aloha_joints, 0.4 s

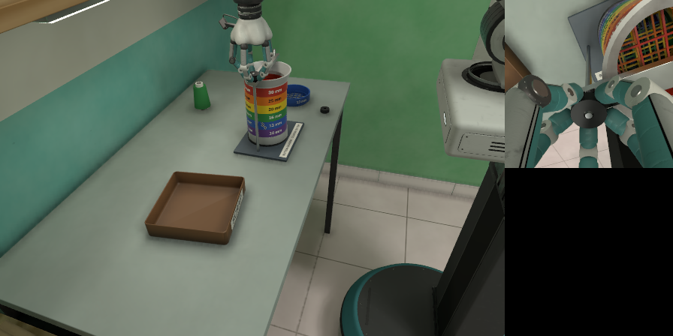R joints 1 29 92 0 58 166, 633 -10 272, 0 0 -100, -98 -22 0, 28, tips 0 -22 147, 22 -7 147, 13 19 147, -13 17 147, -22 -7 147. Torso joints 866. Camera 317 868 671, 29 -74 -61, -95 -32 -6
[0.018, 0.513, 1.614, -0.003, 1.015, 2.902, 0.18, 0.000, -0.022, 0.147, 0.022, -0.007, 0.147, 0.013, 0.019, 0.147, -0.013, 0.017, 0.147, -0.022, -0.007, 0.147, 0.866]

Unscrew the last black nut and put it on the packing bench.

[0.020, 0.511, 1.619, 0.003, 1.009, 2.356, 0.06, 0.000, -0.010, 0.140, 0.002, -0.003, 0.136, 0.003, 0.003, 0.137, -0.001, 0.002, 0.136, -0.003, 0.001, 0.136, 0.866]
